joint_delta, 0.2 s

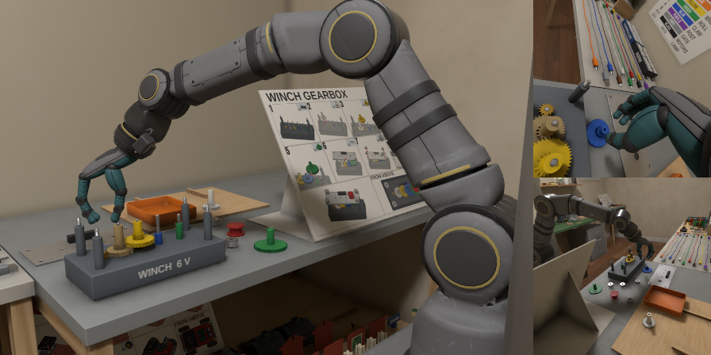R joints -10 26 9 83 17 39 -35, 559 212 77, 0 0 -100, 74 67 0, 21, tips 13 23 104, 20 56 105, 6 57 105. Torso joints 387. Base. Camera -160 508 290, 73 -65 -20, -67 -75 -1

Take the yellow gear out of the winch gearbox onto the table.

R309375349619271468964499t500501500i500500500m500500500
